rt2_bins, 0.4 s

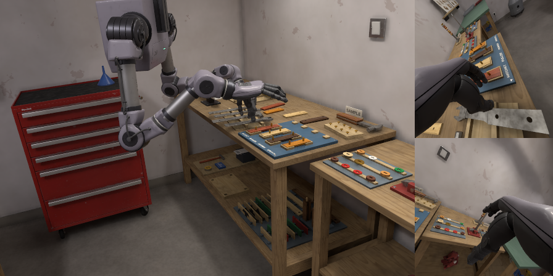R 494 -250 276, 53 18 -83, 82 13 56, 96, tips 15 -12 123, 26 105 124, 5 106 125, -16 106 122, -40 102 103. L 392 278 86, 0 -1 -100, -73 69 -1, 42, tips 15 -18 125, 23 -76 126, 5 -75 126, -11 -40 66, -27 -38 59. Base. Camera 485 -1336 606, -17 92 -36, 99 15 -8

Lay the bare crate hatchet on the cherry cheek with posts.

0 128 128 128 128 128 128 0 128 128 128 128 128 128 128 128 128 128 128 128 128 128 128 124 196 127 130 128 75 142 128 128 128 128 128 128 128 128 128 128 128 128 128 128 128 128 128 128
